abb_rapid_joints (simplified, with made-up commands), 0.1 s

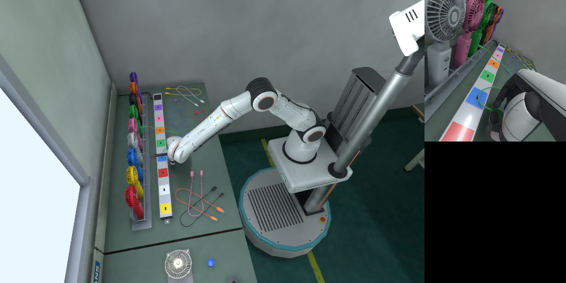R joints 1 41 90 147 -67 -31, 698 -169 37, 14 -8 -99, -12 -99 6, 2, tips 24 49 154, 26 81 157, 9 63 97, -14 58 87, -30 57 78. Torso joints 479. Base. Camera 675 661 1137, -15 -62 -77, -97 24 -1
MoveAbsJ [1.5,41.5,90.4,146.5,-66.7,-30.6], v10, fine, tool0;
g_MoveTo 1.5;
Set_thumb [24.3,48.9,154.3];
Set_index [25.7,80.8,156.6];
Set_middle [8.8,62.7,96.9];
Set_ring [-13.9,57.9,86.5];
Set_little [-30.4,56.7,78.3];
Set_torso [479.5];
Set_base [0.0,0.0,0.0];

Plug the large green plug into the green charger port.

MoveAbsJ [1.5,42.1,89.6,146.2,-66.6,-30.4], v40, fine, tool0;
g_MoveTo 0.0;
Set_thumb [24.5,51.1,153.3];
Set_index [25.8,78.7,155.5];
Set_middle [8.7,62.7,96.8];
Set_ring [-14.0,57.9,86.3];
Set_little [-29.3,56.5,78.3];
Set_base [0.1,0.0,0.0];
